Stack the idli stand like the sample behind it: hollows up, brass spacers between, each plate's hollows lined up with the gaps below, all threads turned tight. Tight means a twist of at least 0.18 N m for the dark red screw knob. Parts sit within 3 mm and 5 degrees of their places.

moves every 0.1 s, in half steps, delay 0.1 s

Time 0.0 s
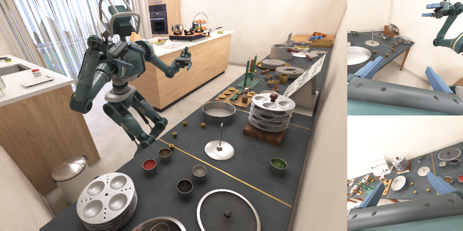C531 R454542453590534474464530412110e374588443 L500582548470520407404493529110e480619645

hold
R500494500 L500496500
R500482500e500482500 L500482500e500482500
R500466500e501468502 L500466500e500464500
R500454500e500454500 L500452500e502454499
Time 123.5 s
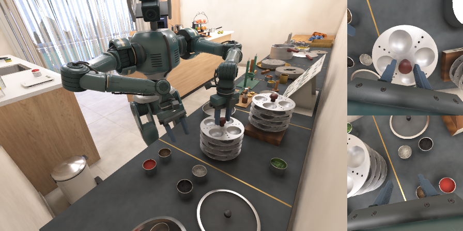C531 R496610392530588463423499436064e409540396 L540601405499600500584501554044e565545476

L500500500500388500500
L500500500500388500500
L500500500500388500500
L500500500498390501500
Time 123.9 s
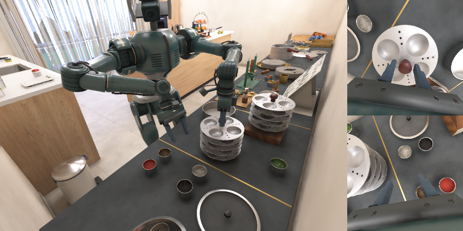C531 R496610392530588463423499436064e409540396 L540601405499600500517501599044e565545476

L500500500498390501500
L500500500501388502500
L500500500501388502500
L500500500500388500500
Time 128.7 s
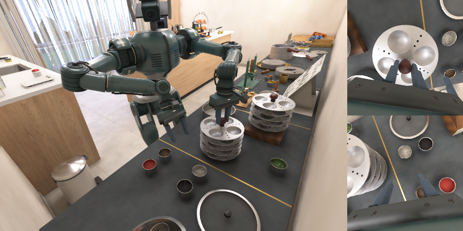C531 R496610392530588463423499436064e409540396 L540601405500600499404500471031e565546476

L499500498498612501500
L500500500500612500500
L500500500500612500500
L500500500500612500500
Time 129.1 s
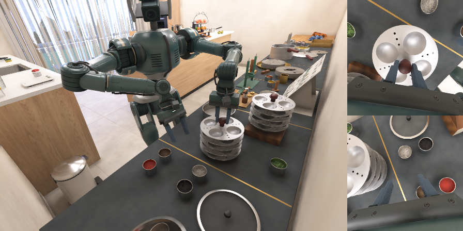C531 R496610392530588463423499436064e409540396 L540601405499600499409500542031e565546476

L500500500498610501500
L500500500498610501500
L500498500500612500500
L500498500499612498500
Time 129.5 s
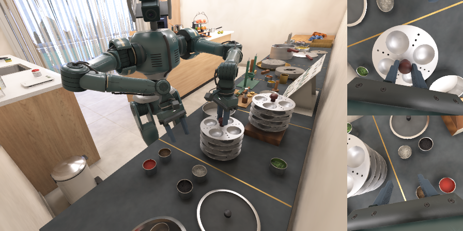C531 R496610392530588463423499436064e409540396 L540601405499600499478501598031e566546477

L500498500499612498500
L500498500500612500500
L500498500500612500500
L500498500500610500500
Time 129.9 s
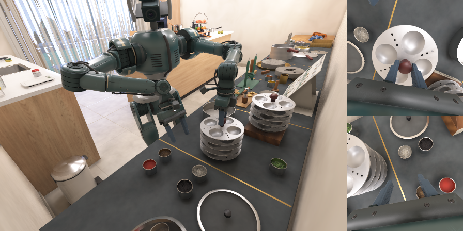C531 R496610392530588463423499436064e409540396 L540601405499600500557501582031e565545476

L500498500500610500500
L500498500500612500500
L500498500500606500513
L500498500500566500500
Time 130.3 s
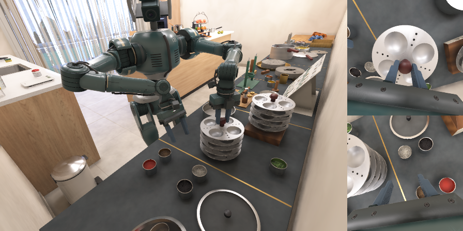C531 R496610392530588463423499436064e409540396 L540601405499600500599501514031e565545476

L500500500500524500500
hold
L500502500500492500500
L500502500500454500500
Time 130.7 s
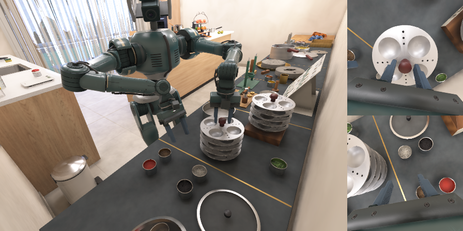C531 R496610392530588463423499436064e409540396 L540601405499600500599501485044e565545476

L500500500500414500500
L500500500500392500500
L500500500500388500500
L500500500500388500500
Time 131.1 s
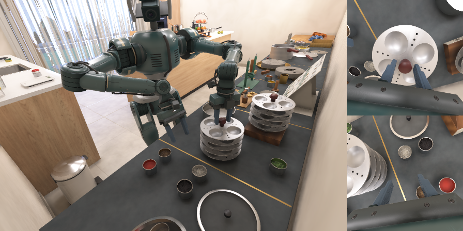C531 R496610392530588463423499436064e409540396 L540601405499600500593501536044e565545476

L500500500500390500500
L500500500500388500500
L500500500500388500500
L500500500500388500500
